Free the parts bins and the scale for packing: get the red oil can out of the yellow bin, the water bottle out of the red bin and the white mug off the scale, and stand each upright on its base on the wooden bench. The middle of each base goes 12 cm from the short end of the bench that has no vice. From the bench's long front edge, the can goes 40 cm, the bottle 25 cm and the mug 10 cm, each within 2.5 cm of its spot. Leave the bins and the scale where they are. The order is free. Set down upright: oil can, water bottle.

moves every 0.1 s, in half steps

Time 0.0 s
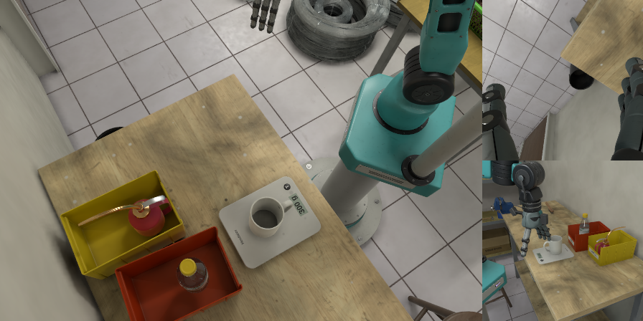C566 R518668421500600500465500406106t500436622i519562623m500562623r481562623

hold
R496504491501498503500t500503500i500496500m500496500r500496500
R489510476500496507500t500507500i500493500m500493500r500493500
R480520454499492516500t500510500i500491500m500491500r500491500
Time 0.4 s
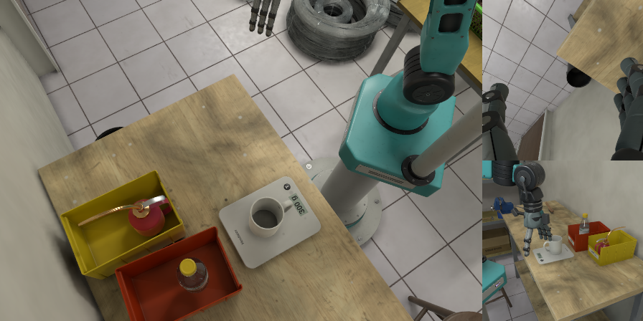C566 R517669418497600500466499406104t500439622i519558624m500558624r481558624

R471530434499488523500t500510499i500490499m500490499r500490499
R466536419499486528500t500509499i500490499m500490499r500490499
R462540414499484528500t500508500i500490500m500490500r500490500
R462540414499484531500t500507500i500496500m500496500r500496500
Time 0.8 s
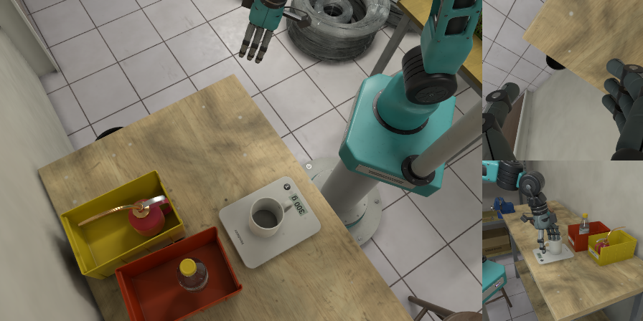C566 R509676402479598499476494403080t500450622i519546623m500546623r481546623

R460540410499482531500t500506500i500496500m500496500r500496500
R461540413499482531500t500499500i500497500m500497500r500497500
R461542413498484529500t500510501i500490500m500490500r500490500
R461540413498484529500t500499499i500499500m500499500r500499500
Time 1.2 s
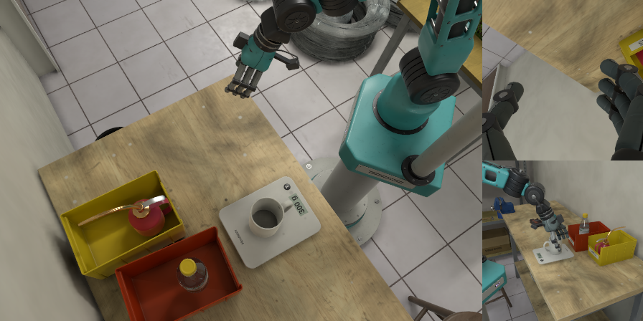C566 R499686381456590494492489401067t500456623i519539623m500539623r481539623

R459540412499484531500t500502499
R458540414499484531500t500500499
R460542415499484531500
R458542414499482531500
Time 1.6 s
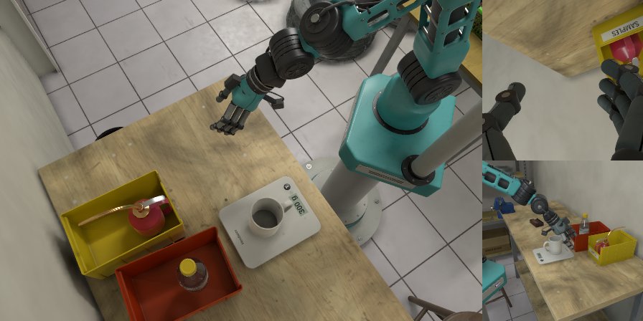C566 R490695362439578488506490401070t500457622i519541623m500541623r481541623

R458540414499482531500
R456542413497484531500
R456542413497484531500
R455542414499484531500
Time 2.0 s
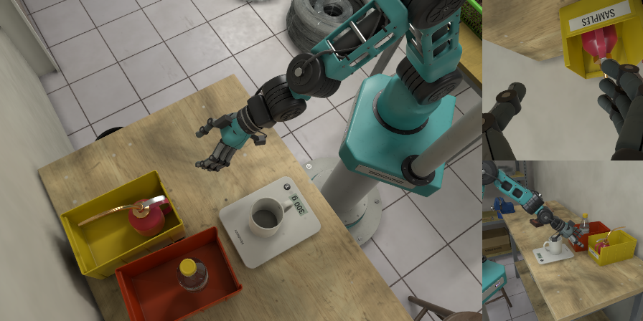C566 R480704343425563479521492402069t500457622i519541623m500541623r481541623

R454542416499484531500
R455540419499484531500
R454540423499484528500
R459532441499486523500
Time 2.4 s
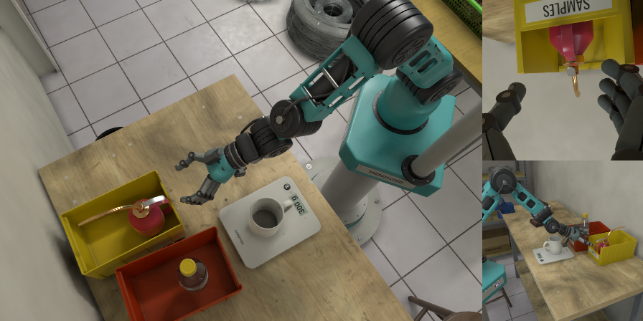C566 R471711328417548471532497405069t500457622i519541623m500541623r481541623

R468524461499490516500
R482512479500496512500
R491504492500498504500
R498500499
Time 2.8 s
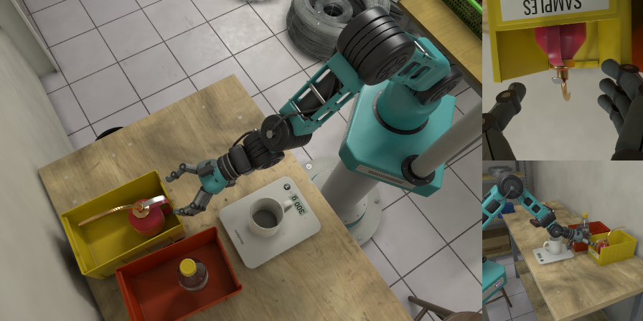C566 R466714322415541467536500407069t500457622i519541623m500541623r481541623

hold
hold
R489500495
R471500489
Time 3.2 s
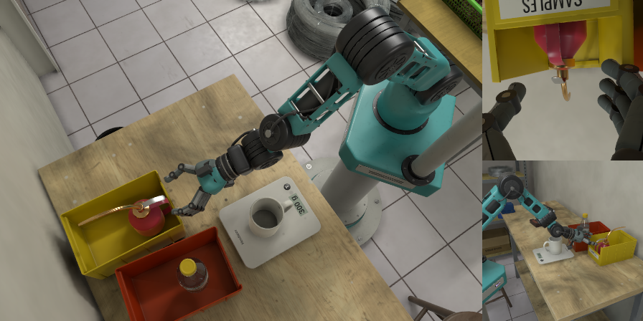C566 R464714322415541467536500407069t500457622i519541623m500541623r481541623

R452506479
R436510474
R435520472
R441532477t500501500i500499500m500499500r500499500
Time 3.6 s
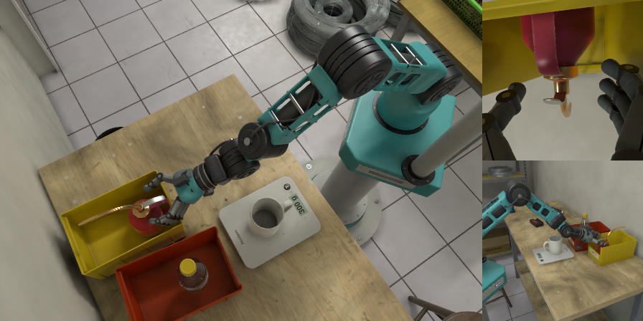C566 R451718317415541467536500407069t500457622i519541623m500541623r481541623

R457536482
R471530489t500501500
R485516493t500501500
hold
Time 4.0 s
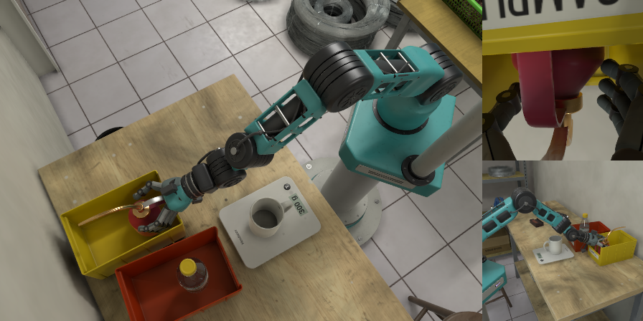C566 R446723315415541467536500407068t500458622i519541623m500541623r481541623

hold
Rt500502500i500498500m500498500r500498500
R500500500t500505500i500494500m500494500r500494500
Rt500508500i500491500m500491500r500491500
Rt500511500i500493500m500489500r500489500
Ri500502500m500489500r500489500
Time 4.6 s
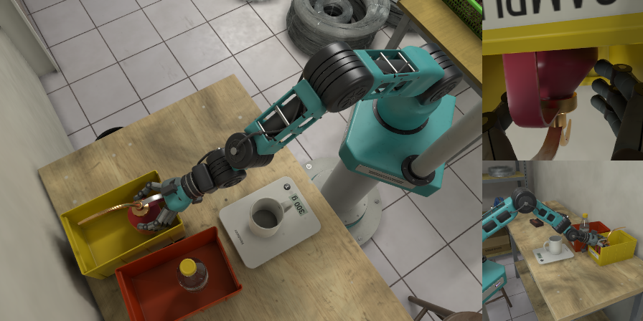C566 R446723315415541467536500407053t500464622i519534623m500533623r481533623

Rt500499500m500488500r500488500
Rm500488500r500488500
Rt500502500i500498500m500501500r500501500
Rt500511499i500493500m500500499r500500499
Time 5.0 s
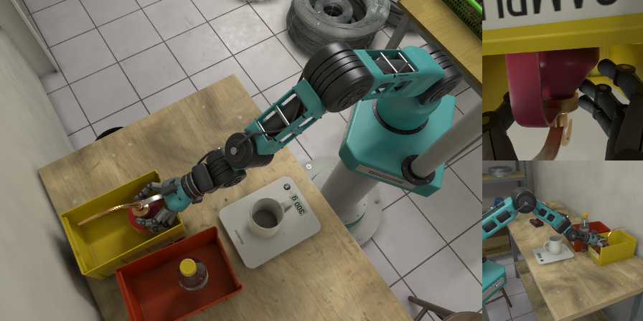C566 R446723315415541467536500407042t500465622i519538623m500521623r481521623

Rt500518497i500489499m500497498r500497498
R500498500t500519496i500489499m500493498r500493498
R500486500i500488499r500495499
R500470500t500517495i500485498m500491498r500495499
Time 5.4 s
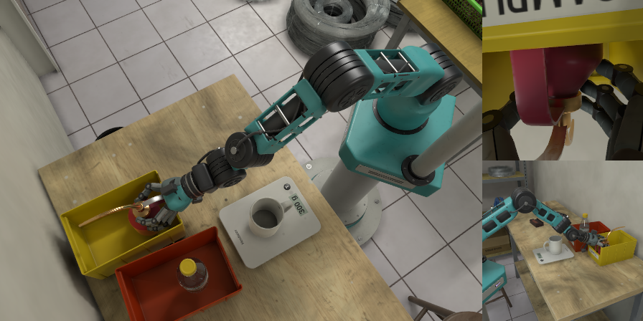C566 R446722315415541467536500407035t500472621i519535623m500522622r481519622

R500444500t500516496i500485498m500490498r500494499
R500426500r500494499
R500412500m500490498
R500414500
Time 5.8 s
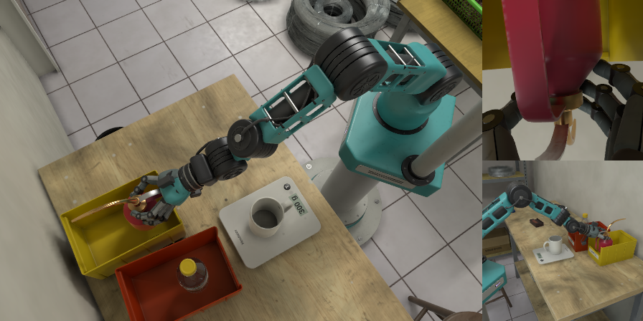C566 R446708315415541467536500407034t500473621i519533623m500521623r481518622

R502432501
R502458501
R500480500
hold
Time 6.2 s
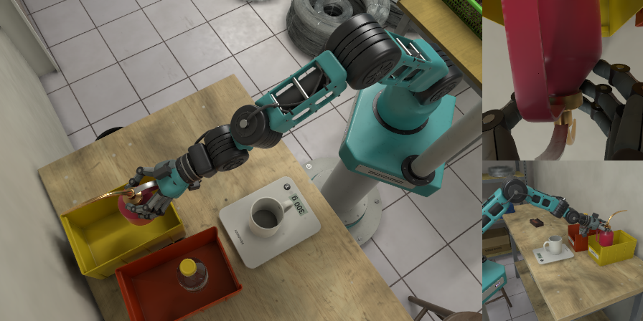C566 R446698315415541467536500407033t500473621i519533623m500521623r481518622

hold
hold
R500484500
R500466504
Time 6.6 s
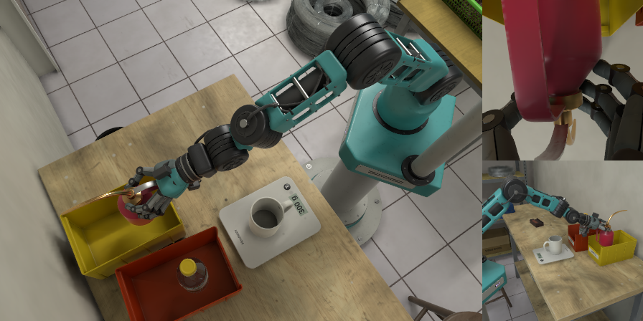C566 R446697315415541467536500407033t500473621i519533623m500521623r481518622

R494446517
R487438532
R476442556498500499500
R467458574
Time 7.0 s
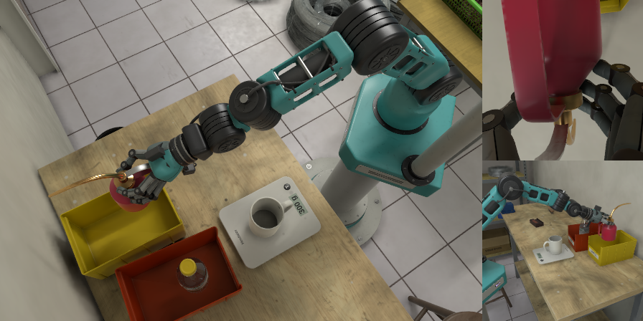C566 R443685321415541467536499407033t500473621i519533623m500521623r481518622

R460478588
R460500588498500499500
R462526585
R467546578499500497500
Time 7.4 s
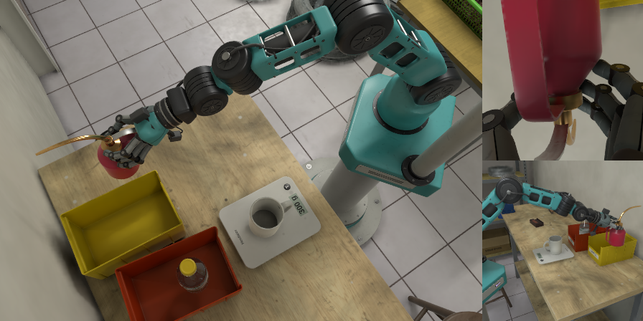C566 R436684338415541466536498407033t500473621i519533623m500521623r481518622

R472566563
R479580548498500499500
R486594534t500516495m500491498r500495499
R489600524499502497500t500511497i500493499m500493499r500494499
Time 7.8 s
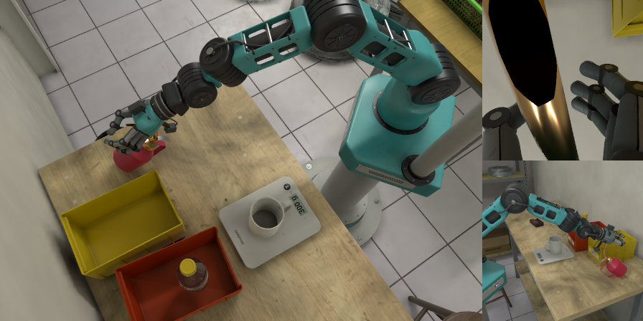C566 R431698351416542466536497407014t500484619i519522621m500514621r481514621

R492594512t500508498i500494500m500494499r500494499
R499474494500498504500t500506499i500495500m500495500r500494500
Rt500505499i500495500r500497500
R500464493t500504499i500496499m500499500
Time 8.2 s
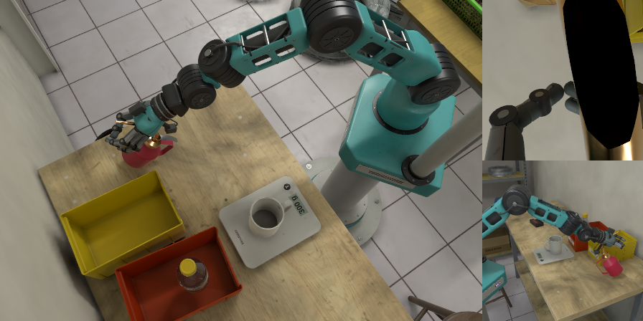C566 R431701352416542466536497407000t500494616i519515621m500507621r481507620

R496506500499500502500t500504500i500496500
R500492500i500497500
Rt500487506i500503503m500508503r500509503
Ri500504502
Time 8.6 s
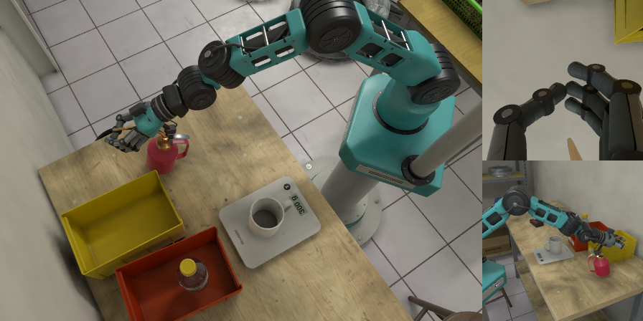C566 R430702352415541466536497407000t500495618i519513622m500510621r481509621

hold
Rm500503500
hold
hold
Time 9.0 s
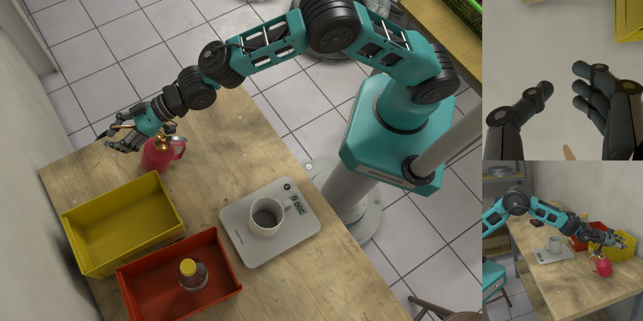C566 R430702352415541466536497407017t500483622i519516623m500515623r481516623

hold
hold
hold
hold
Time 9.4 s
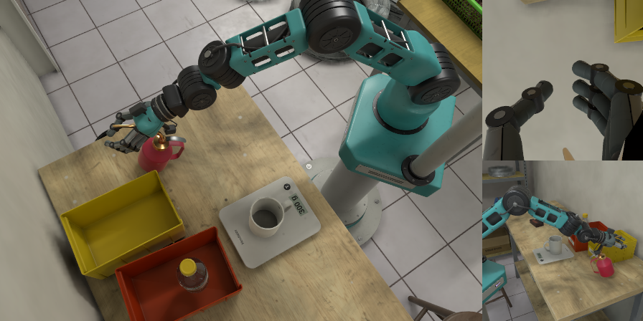C566 R430702352415541466536497407018t500483622i519516623m500516623r481516623

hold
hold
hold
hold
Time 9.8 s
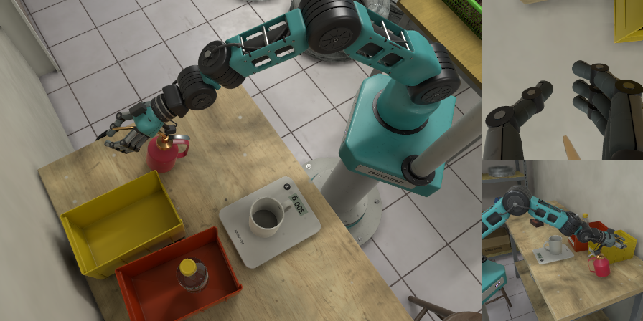C566 R430702352415541466536497407018t500483622i519516623m500516623r481516623

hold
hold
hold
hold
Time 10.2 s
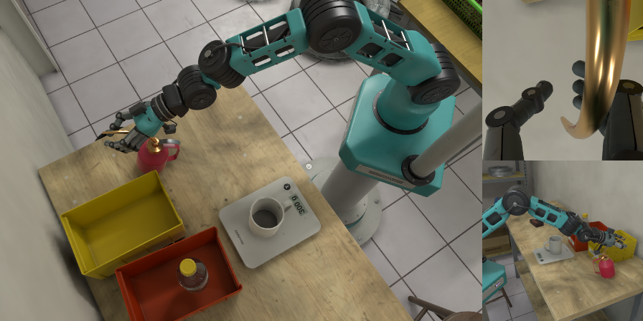C566 R430701352415541466536497407018t500483622i519516623m500516623r481516623

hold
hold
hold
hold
